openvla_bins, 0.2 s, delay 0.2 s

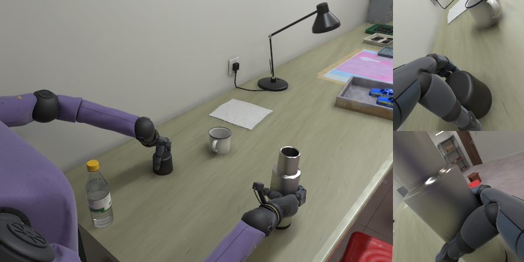R 247 173 991, 3 -21 98, 100 3 -2, 83, tips 17 -12 104, 26 92 107, 7 92 107. L -125 99 1230, 0 86 51, -25 49 -83, 83, tips 17 10 104, 26 -91 107, 7 -91 107. Camera 766, 0 -86 -51

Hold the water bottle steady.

128 129 123 128 129 129 255 128 128 128 128 128 128 128 128 128 132 110 102 128 140 135 255 128 128 128 128 128 128 128 128 128
